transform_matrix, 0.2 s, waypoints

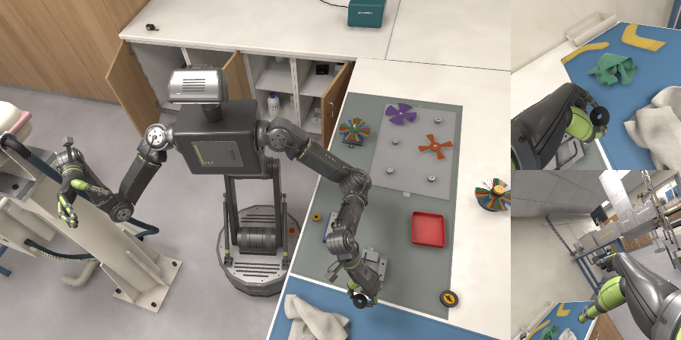R 416 -272 503, 40 89 -22, 89 -32 33, 96, tips 15 -12 123, 21 106 124, 4 106 125, -13 107 122, -28 104 102. L 511 480 113, 24 -11 -96, -42 -91 0, 24, tips 15 -19 124, 16 -71 125, 6 -45 63, -10 -43 56, -22 -41 51. Base. Camera 865 367 1280, -58 -19 -79, -11 98 -15
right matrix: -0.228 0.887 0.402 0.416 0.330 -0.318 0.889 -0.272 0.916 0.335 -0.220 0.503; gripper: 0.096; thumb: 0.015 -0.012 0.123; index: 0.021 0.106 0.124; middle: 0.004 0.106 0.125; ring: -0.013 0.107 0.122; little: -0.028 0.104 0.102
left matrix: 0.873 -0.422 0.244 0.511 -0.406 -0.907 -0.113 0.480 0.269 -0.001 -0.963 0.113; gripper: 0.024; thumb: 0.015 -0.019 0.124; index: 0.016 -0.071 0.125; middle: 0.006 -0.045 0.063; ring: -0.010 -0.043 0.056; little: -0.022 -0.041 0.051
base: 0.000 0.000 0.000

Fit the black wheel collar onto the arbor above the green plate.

left matrix: 0.874 -0.422 0.242 0.511 -0.407 -0.907 -0.114 0.479 0.267 0.001 -0.964 0.121; gripper: 0.009; thumb: 0.017 -0.041 0.119; index: 0.018 -0.051 0.120; ring: -0.010 -0.042 0.056; little: -0.021 -0.041 0.052
